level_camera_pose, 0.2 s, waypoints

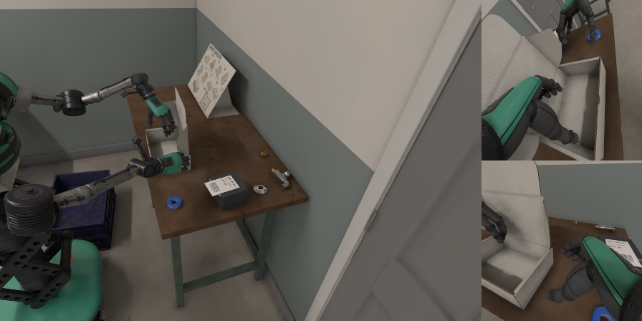R -208 781 926, -13 77 63, 88 -20 42, 77, tips 15 1 124, 21 92 125, 4 94 125, -12 94 122, -27 91 109. L -299 763 1134, 0 100 -1, -82 0 57, 89, tips 15 5 124, 21 -99 125, 4 -99 125, -13 -100 121, -27 -98 105. Base. Camera 1771, 5 63 78, 100 -8 0
R448695482487577563588480542077t500500500i500500500m500500500r500500500l500500500 L425691533500600499418500557089t500500500i500500500m500500500r500500500l500500500 B500500500

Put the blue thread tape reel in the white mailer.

R449698477485584553581480555076i500499500m500498500r500499500l499503499 Lt500499501l500499499
